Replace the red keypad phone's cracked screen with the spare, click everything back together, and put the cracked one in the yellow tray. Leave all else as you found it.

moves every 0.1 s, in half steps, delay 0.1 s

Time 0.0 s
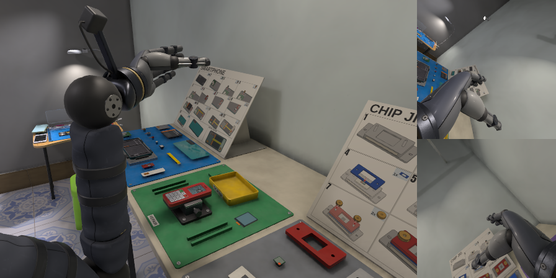C522 R558527248525491596587460473096t515488623i521606624m504606625r487607622l472604602e514580139 L492509384588489547548508413096t515512623i521394624m504394625r487393622l472396602e456597333

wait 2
Li501500500r500511501l500502501
Li502500500m501500500r500542494l502524507
Lm502500500r502564467l506554496
Lr503552448l507562468
Li501500500l504538454
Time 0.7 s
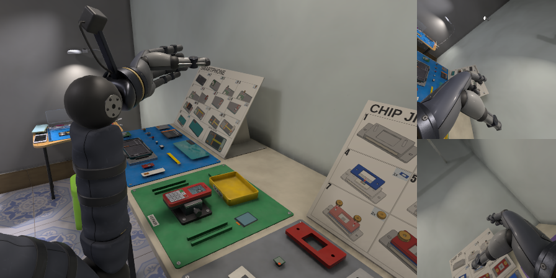C522 R558527248525491596587460473096t515488623i521606624m504606625r487607622l472604602e514580139 L492509384588489547548508413096t515512623i523395624m505394625r488436614l474422609e456597333

Ll502512463
Ll500500484
Lt500499500i500501500m500501500r500499495l501500494
L502500501501502504500t500491501i500512501m500509500
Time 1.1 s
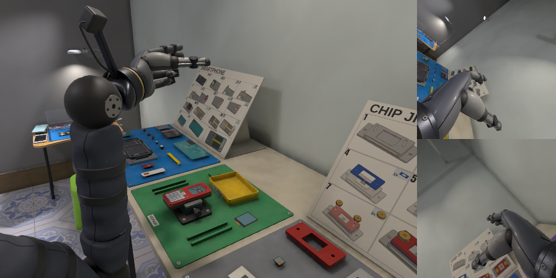C522 R558527248525491596587460473096t515488623i521606624m504606625r487607622l472604602e514580139 L492509384588489547548508413096t515512623i524395624m506394625r490461570l479462562e456597333

L506500502502504509500t500489501i500515501m500512500
L513504506501508517500t500485501i500513500m500512500
L520506510502514530500t500487500i500511500m500512500
L528506510505520541500t500489500i500505500m500511500
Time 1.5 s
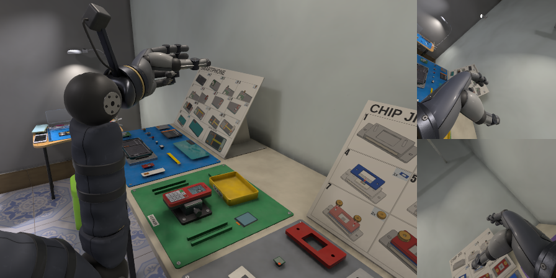C522 R558527248525491596587460473096t515488623i521606624m504606625r487607622l472604602e514581139 L495510384590497543542514411075t515498624i524410625m506407625r490460567l479461559e453595338

L536510511508526552500i500505500m500505500
L539514509508532559500t500499500i500501500
L536518504509536563500t500491500i500505500m500503500r500500498l500499499e453440567
L533522501509540561500t500499500i500501500m501500500r500500499l500499500
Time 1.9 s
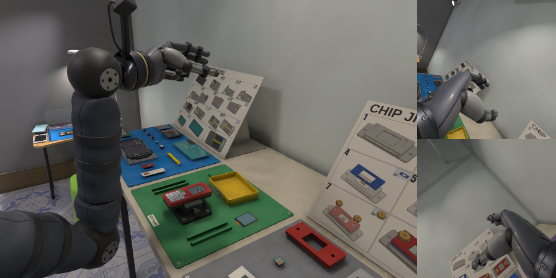C522 R558527248525491596587460473096t515488623i521606624m504606625r487607622l472604602e514581139 L503514386591533524514530406061t515491624i523416625m506414625r490460567l479461559e444583352

L529524500510544559500t500491500i500505500m500505500r500500499l500500499
L524526497508546557500t500503500i500499500m500501500r500500501l500500501
L520528495508550557500m500501500
L516530494508554552500t500505500l500500501
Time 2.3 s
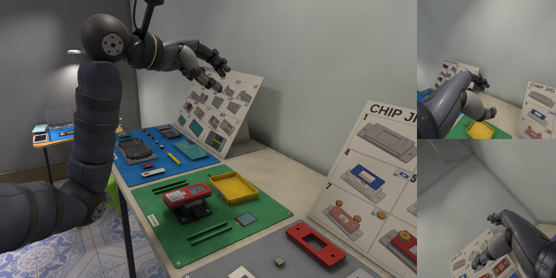C522 R558527248525491596587460473096t515488623i521606624m504606625r487607622l472604602e514581139 L508521385572570500468533411053t515486624i523419625m506417625r490460566l479461559e437570362

L512532495509556547500e473442528
L509536497508560542500e468446524
L505540497508562538500e469446520
L502546499507564531500e477456514
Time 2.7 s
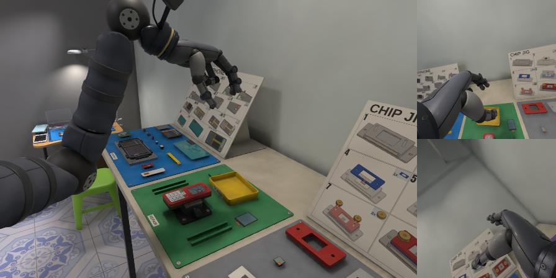C522 R558527248525491596587460473096t515488623i521606624m504606625r487607622l472604602e514581139 L509528383542589482429520433057t515489624i524417625m506417625r490460566l479461560e433560366

L499552502509568528500e491464510
L494558505510570522500e496478505
L490564507513570514500e495488503
L485570508514572508500e491494502
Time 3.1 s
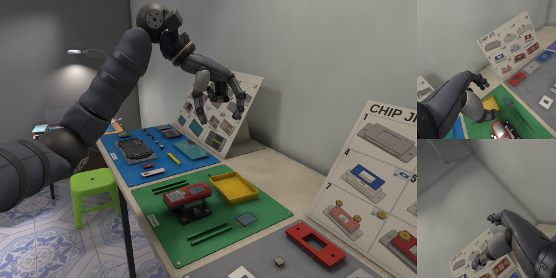C522 R558527248525491596587460473096t515488623i521606624m504606625r487607622l472604602e514580139 L507542383507597476401504485057t515489624i524417625m506417625r490460566l479461560e430552368

L478576510515572505500e492502500
L471580508516572501500e481502501
L465584504518572497500e473508498
L460580503517570492500e466500501
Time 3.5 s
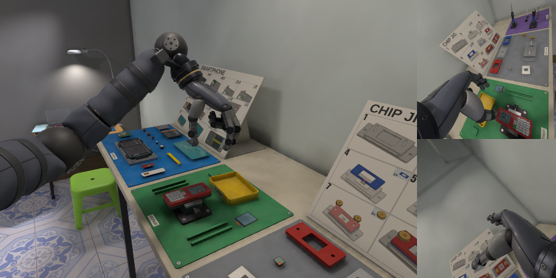C522 R558527248525491596587460473096t515488623i521606624m504606625r487607622l472604602e514581139 L501559386494599487408500538057t515489624i524417625m506417625r490460566l479461560e426553368

L456576500513568491500e463498499
L458566494509560490500e467502499
L465554492507550492500e472506496
L473536494504536495500
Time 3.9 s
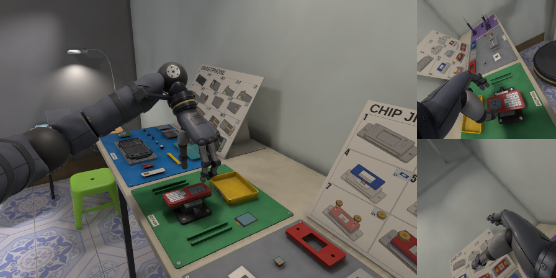C522 R558527248525491596587460473096t515488623i521606624m504606625r487607622l472604602e514581139 L493573386497600498432500574058t515489624i524417625m506417625r490460566l479461560e420553368

L483522495501522496500
L490512497501512498500
hold
hold
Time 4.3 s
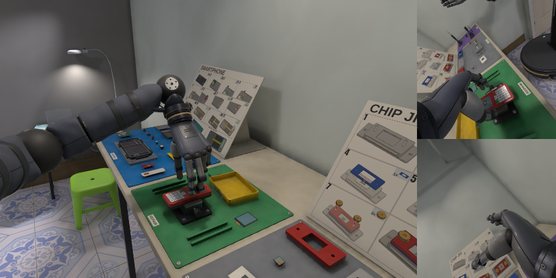C522 R558527248525491596587460473096t515488623i521606624m504606625r487607622l472604602e514580139 L489579385500600500448500586058t515489624i524417625m506417625r490460566l479461560e417553368

L501500498
L502506499
L502514501
L502522501
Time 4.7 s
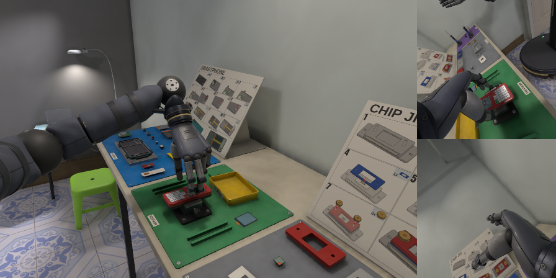C522 R558527248525491596587460473096t515488623i521606624m504606625r487607622l472604602e514580139 L489580385500600500448500586058t515489624i524417625m506417625r490460566l479461560e417553368

L502526499
L502522499
L502516501
hold
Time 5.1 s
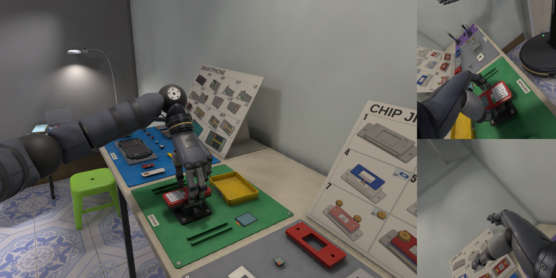C522 R558527248525491596587460473096t515488623i521606624m504606625r487607622l472604602e514580139 L490586385500600500448500586058t515489624i524417625m506417625r490460566l479461560e417555367

hold
hold
Lt500495500i500505500m500505500
hold
Lt500495500i500505500m500505500
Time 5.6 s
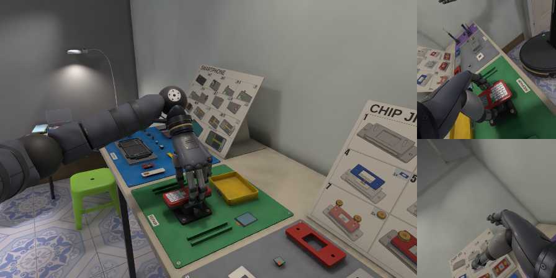C522 R558527248525491596587460473096t515488623i521606624m504606625r487607622l472604602e514580139 L490586385500600500448500586053t515487624i524419625m506419625r490460566l479461560e417555367

Lt500496500i500505500m500505500
Lt500496500i500505500m500505500
Lt500501500i500505500m500505500
Lt500491499m500504499r500500499l500500499
Lt502471493i499513497m500513496r500500497l500500498
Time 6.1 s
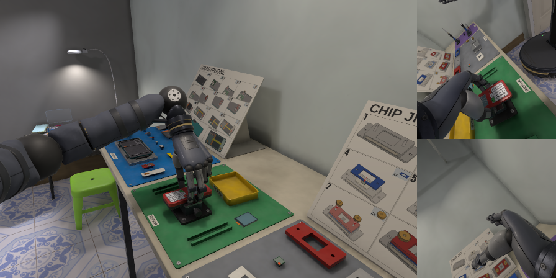C522 R558527248525491596587460473096t515488623i521606624m504606625r487607622l472604602e514580139 L490586384500600500448500586045t515485625i524425626m506425626r490460566l479461560e417555367

Lt504454483i498521494m499520492l501500497
Lt505452480i498524493m499523491r500500497
Lt505451479i497527492m499525490r500500497l501499497
Lr500500497
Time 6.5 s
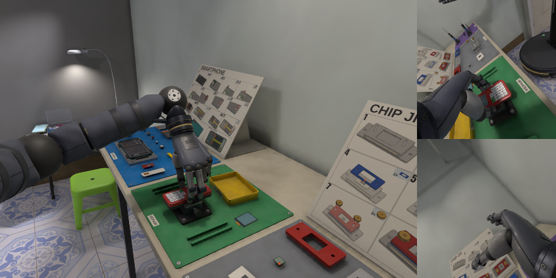C522 R558527248525491596587460473096t515488623i521606624m504606625r487607622l472604602e514580139 L490586385500600500448500586041t515482624i524425625m506425625r490460563l479461557e417555367

L500496500r500500497l500500498
Lt506451479r500500497l500500498
L500494500
L500490500r500499497l500499498
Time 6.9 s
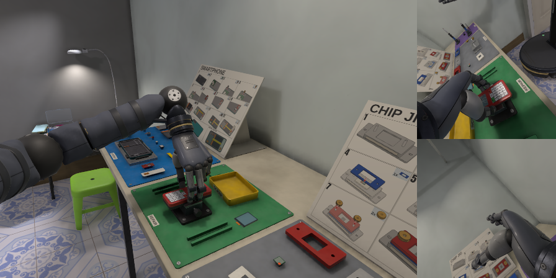C522 R558527248525491596587460473096t515488623i521606624m504606625r487607622l472604602e514580139 L490586385500600500448500586041t515481624i523425625m506425625r491460559l479460554e417555367

L500488500
L501486498
L499484498m499526490r499499499l500499499
L498482499
